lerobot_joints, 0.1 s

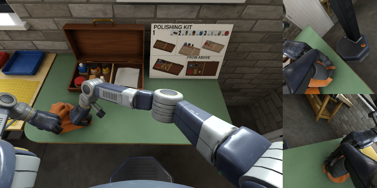R joints -35 58 -63 33 88 -61 -74, 327 277 15, 0 0 -100, -59 81 0, 0, tips 14 33 123, 23 45 124, 6 44 124, -10 41 57, -22 41 52. L joints 95 51 -89 74 83 -100 -121, 290 410 17, 0 0 -100, 24 97 0, 0, tips 15 -38 125, 23 -51 125, 7 -50 126, -10 -42 56, -22 -42 51. Torso joints 630. Base. Head 0 59. Camera 100 2 676, 52 0 -86, 0 -100 0
{"right_j1.pos": -35.2, "right_j2.pos": 57.9, "right_j3.pos": -63.4, "right_j4.pos": 32.9, "right_j5.pos": 87.8, "right_j6.pos": -61.4, "right_j7.pos": -74.4, "right_grip.pos": 0, "right_thumb_x.pos": 14.3, "right_thumb_y.pos": 32.5, "right_thumb_z.pos": 123.5, "right_index_x.pos": 23.0, "right_index_y.pos": 44.7, "right_index_z.pos": 123.8, "right_middle_x.pos": 5.8, "right_middle_y.pos": 43.7, "right_middle_z.pos": 123.9, "right_ring_x.pos": -9.6, "right_ring_y.pos": 41.5, "right_ring_z.pos": 56.9, "right_little_x.pos": -21.6, "right_little_y.pos": 40.9, "right_little_z.pos": 51.8, "left_j1.pos": 94.8, "left_j2.pos": 50.8, "left_j3.pos": -89.1, "left_j4.pos": 74.2, "left_j5.pos": 83.4, "left_j6.pos": -100.3, "left_j7.pos": -121.3, "left_grip.pos": 0, "left_thumb_x.pos": 14.6, "left_thumb_y.pos": -38.3, "left_thumb_z.pos": 124.9, "left_index_x.pos": 22.6, "left_index_y.pos": -51.5, "left_index_z.pos": 125.2, "left_middle_x.pos": 7.1, "left_middle_y.pos": -50.0, "left_middle_z.pos": 125.9, "left_ring_x.pos": -9.7, "left_ring_y.pos": -41.7, "left_ring_z.pos": 56.4, "left_little_x.pos": -22.0, "left_little_y.pos": -41.7, "left_little_z.pos": 51.1, "t1.pos": 630.1, "forward.pos": 0.0, "left.pos": 0.0, "turn_left.pos": 0.0, "pan.pos": 0.0, "tilt.pos": 58.7}

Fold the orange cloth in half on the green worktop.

{"right_j1.pos": -30.6, "right_j2.pos": 57.6, "right_j3.pos": -64.9, "right_j4.pos": 41.6, "right_j5.pos": 84.3, "right_j6.pos": -61.3, "right_j7.pos": -65.3, "right_grip.pos": 0, "right_thumb_x.pos": 19.4, "right_thumb_y.pos": 64.0, "right_thumb_z.pos": 109.4, "right_index_x.pos": 17.7, "right_index_y.pos": 31.1, "right_index_z.pos": 117.3, "right_middle_x.pos": 3.6, "right_middle_y.pos": 31.3, "right_middle_z.pos": 114.9, "right_ring_x.pos": -10.6, "right_ring_y.pos": 42.3, "right_ring_z.pos": 56.4, "right_little_x.pos": -21.4, "right_little_y.pos": 41.3, "right_little_z.pos": 51.4, "left_j1.pos": 95.4, "left_j2.pos": 51.7, "left_j3.pos": -87.2, "left_j4.pos": 77.6, "left_j5.pos": 84.6, "left_j6.pos": -102.0, "left_j7.pos": -117.0, "left_grip.pos": 0, "left_thumb_x.pos": 19.2, "left_thumb_y.pos": -74.0, "left_thumb_z.pos": 107.3, "left_index_x.pos": 19.5, "left_index_y.pos": -35.9, "left_index_z.pos": 117.8, "left_middle_x.pos": 3.7, "left_middle_y.pos": -32.1, "left_middle_z.pos": 115.1, "left_ring_x.pos": -10.7, "left_ring_y.pos": -42.8, "left_ring_z.pos": 55.4, "left_little_x.pos": -21.4, "left_little_y.pos": -41.0, "left_little_z.pos": 51.2, "t1.pos": 630.2, "forward.pos": 0.0, "left.pos": 0.1, "turn_left.pos": 0.0, "pan.pos": -0.1, "tilt.pos": 58.7}
